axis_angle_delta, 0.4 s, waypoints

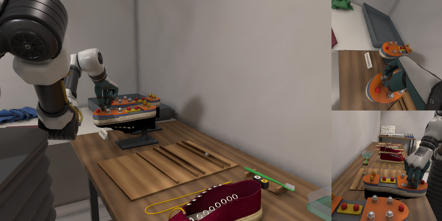R 615 -215 168, 0 1 -100, 93 -38 -1, 9, tips 15 35 124, 24 59 125, 6 58 124, -9 40 58, -21 41 52. Base. Camera -496 -360 418, 97 -9 -24, -10 -100 -1

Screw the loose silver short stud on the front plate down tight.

position: 0.2 -0.1 0.1; rotation: -0.01 0.01 -1.00 50.5; gripper: 0.0; thumb: 0.2 2.1 -0.8; index: -0.2 -1.1 -0.4; middle: 0.0 -0.6 -0.2; ring: -0.1 0.1 -0.1; little: 0.0 0.1 -0.1
base: 0.0 0.0 0.0
